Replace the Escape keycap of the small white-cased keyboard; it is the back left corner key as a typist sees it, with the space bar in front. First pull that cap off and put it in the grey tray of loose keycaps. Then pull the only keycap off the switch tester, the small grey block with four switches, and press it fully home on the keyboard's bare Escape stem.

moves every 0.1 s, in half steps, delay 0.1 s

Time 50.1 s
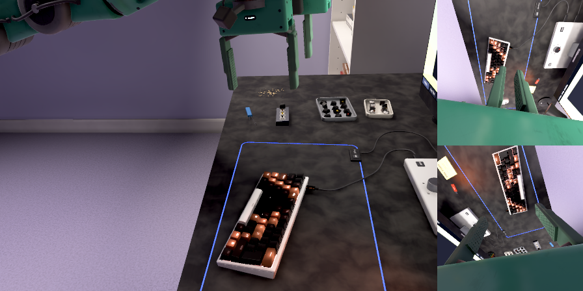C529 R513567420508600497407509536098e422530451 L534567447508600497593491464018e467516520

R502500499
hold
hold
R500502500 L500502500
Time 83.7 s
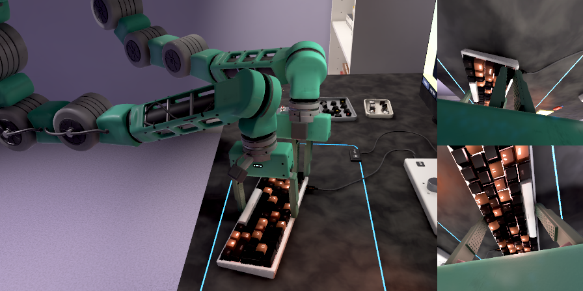C529 R514633419508600497407509536098e422591451 L535633445494597475593496464014e471582526

L500502500
L499502498
L500502500
L501502502
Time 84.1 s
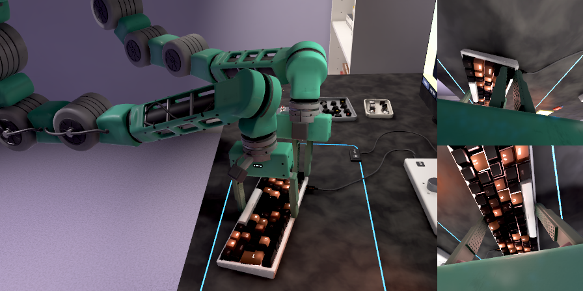C529 R514633419508600497407509536098e422591451 L535633445494597475593496464014e471582526

L500502504
L498502505
L495502504
L494502501
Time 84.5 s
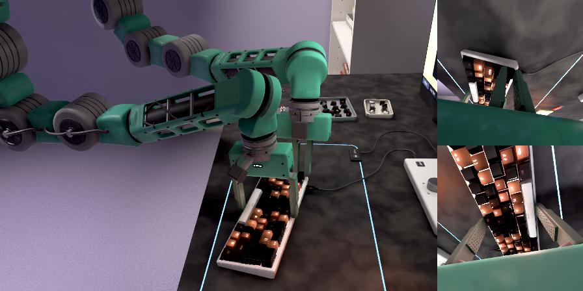C529 R514633419508600497407509536098e422591451 L535633446494597475593496464014e471582526

L493502499
L494502496
L496502495
Re498506501 L500502496e501488497
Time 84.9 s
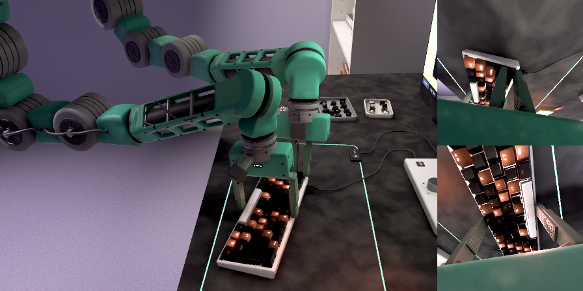C529 R514633419508600497407509536098e422591451 L535633445494597475593496464014e470583526

Re498508501 Le502488499
L502498499
hold
L501498502
